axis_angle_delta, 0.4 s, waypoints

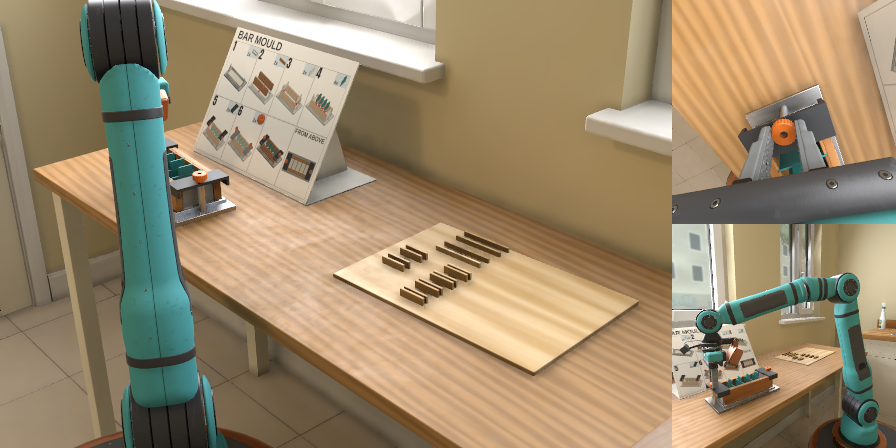R 253 648 874, 0 0 -100, 100 -6 0, 27. Camera -245 -1209 1561, 41 80 -43, 88 -47 -3

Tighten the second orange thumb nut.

position: 0.0 0.0 0.0; rotation: -0.05 0.05 -1.00 1.0; gripper: 3.7
